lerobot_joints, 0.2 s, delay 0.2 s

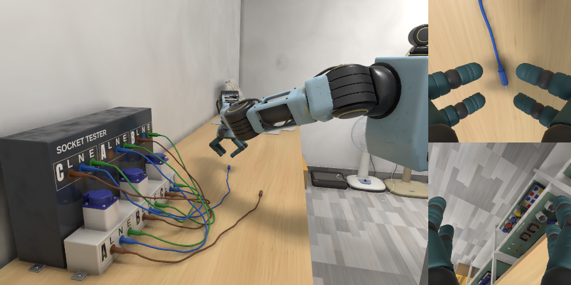R joints 146 68 -120 127 118 -97 -35, 345 -250 276, 0 0 -100, 0 100 0, 112, tips 19 -66 131, 19 66 131, -19 66 131, -19 -66 131. L joints 63 36 -52 60 61 -97 -112, 586 321 57, -2 1 -100, 61 79 0, 29, tips 19 22 109, 19 -23 109, -19 -23 109, -19 23 109. Torso joints 665. Base. Camera -477 690 416, 93 -27 -26, -28 -96 0
{"right_j1.pos": 145.9, "right_j2.pos": 68.5, "right_j3.pos": -120.3, "right_j4.pos": 127.3, "right_j5.pos": 118.5, "right_j6.pos": -97.0, "right_j7.pos": -34.8, "right_grip.pos": 100, "right_thumb_x.pos": 18.6, "right_thumb_y.pos": -65.9, "right_thumb_z.pos": 131.1, "right_index_x.pos": 18.6, "right_index_y.pos": 65.7, "right_index_z.pos": 131.2, "right_middle_x.pos": -18.6, "right_middle_y.pos": 65.7, "right_middle_z.pos": 131.2, "right_ring_x.pos": -18.6, "right_ring_y.pos": -65.7, "right_ring_z.pos": 131.2, "left_j1.pos": 62.9, "left_j2.pos": 35.7, "left_j3.pos": -52.4, "left_j4.pos": 60.1, "left_j5.pos": 60.6, "left_j6.pos": -96.8, "left_j7.pos": -112.2, "left_grip.pos": 26, "left_thumb_x.pos": 18.6, "left_thumb_y.pos": 22.4, "left_thumb_z.pos": 108.9, "left_index_x.pos": 18.6, "left_index_y.pos": -23.0, "left_index_z.pos": 109.0, "left_middle_x.pos": -18.6, "left_middle_y.pos": -22.9, "left_middle_z.pos": 108.8, "left_ring_x.pos": -18.6, "left_ring_y.pos": 22.8, "left_ring_z.pos": 108.8, "t1.pos": 664.6, "forward.pos": 0.0, "left.pos": 0.0, "turn_left.pos": 0.0}

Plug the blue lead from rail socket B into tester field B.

{"right_j1.pos": 146.0, "right_j2.pos": 68.5, "right_j3.pos": -120.3, "right_j4.pos": 127.3, "right_j5.pos": 118.5, "right_j6.pos": -97.0, "right_j7.pos": -34.8, "right_grip.pos": 100, "right_thumb_x.pos": 18.6, "right_thumb_y.pos": -65.8, "right_thumb_z.pos": 131.2, "right_index_x.pos": 18.6, "right_index_y.pos": 65.7, "right_index_z.pos": 131.2, "right_middle_x.pos": -18.6, "right_middle_y.pos": 65.7, "right_middle_z.pos": 131.2, "right_ring_x.pos": -18.6, "right_ring_y.pos": -65.7, "right_ring_z.pos": 131.2, "left_j1.pos": 60.0, "left_j2.pos": 31.5, "left_j3.pos": -52.1, "left_j4.pos": 52.9, "left_j5.pos": 57.7, "left_j6.pos": -91.1, "left_j7.pos": -100.8, "left_grip.pos": 14, "left_thumb_x.pos": 18.6, "left_thumb_y.pos": 14.5, "left_thumb_z.pos": 106.9, "left_index_x.pos": 18.6, "left_index_y.pos": -12.4, "left_index_z.pos": 106.0, "left_middle_x.pos": -18.6, "left_middle_y.pos": -13.3, "left_middle_z.pos": 105.7, "left_ring_x.pos": -18.6, "left_ring_y.pos": 13.2, "left_ring_z.pos": 105.8, "t1.pos": 664.6, "forward.pos": 0.0, "left.pos": 0.0, "turn_left.pos": 0.0}
